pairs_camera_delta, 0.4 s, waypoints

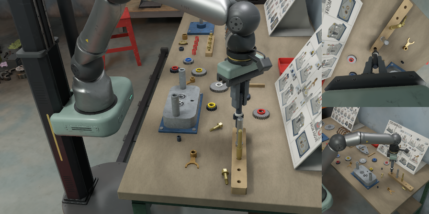R 204 -14 932, 8 83 55, -87 33 -37, 14. Camera 638, -9 -83 -55

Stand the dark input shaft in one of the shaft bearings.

position x=-95 y=-68 z=+86 rotation rx=+0.1 ry=+0.0 rz=+0.0 grip=-14
